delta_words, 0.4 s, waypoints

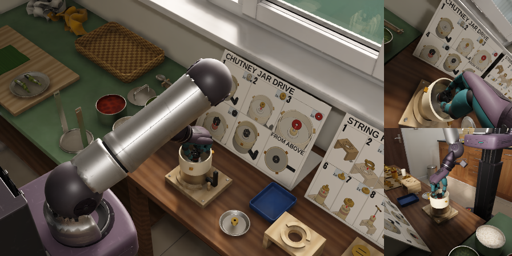R 7 1186 1079, 0 100 -1, 81 1 59, 14, tips 14 26 124, 15 67 125, 7 45 62, -10 42 56, -22 42 51. Base. Camera 1313, 0 71 71, 100 0 0

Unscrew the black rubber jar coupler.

R left 2 tipaway 1 ccw 63 close 14t502519494i503481494m500499501r500499501l500500500 B500500500
